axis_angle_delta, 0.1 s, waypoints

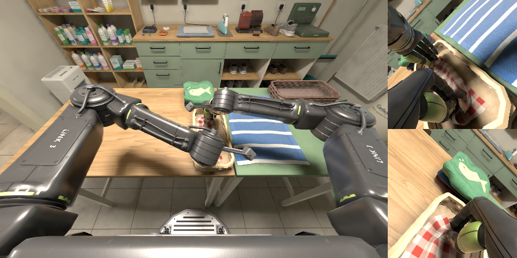R 526 -61 37, 4 1 -100, 99 13 4, 0, tips 14 45 122, 17 58 125, 3 57 125, -12 52 121, -27 54 109. L 362 -68 36, 5 -1 -100, -98 20 -5, 0, tips 12 -50 120, 17 -60 126, 3 -55 125, -13 -52 122, -27 -53 110. Base. Head 0 50. Camera 100 -1 478, 64 0 -77, 0 -100 0

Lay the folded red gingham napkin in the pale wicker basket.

right position: 0.0 -0.1 -0.7; rotation: 0.11 -0.99 -0.05 0.4; thumb: 0.5 2.6 -1.4; index: 0.3 -1.9 -0.8; middle: 0.1 -0.9 -0.4; ring: 0.0 0.0 0.0; little: -0.1 0.1 0.0
left position: 0.0 -0.1 -0.6; rotation: 0.03 0.82 0.57 1.0; thumb: 0.8 -2.1 -1.2; index: 0.2 2.2 -0.9; middle: 0.2 0.7 -0.4; ring: 0.0 -0.1 0.0; little: 0.0 0.0 0.0
base: 0.0 -0.1 0.0
head: 0.2 0.0
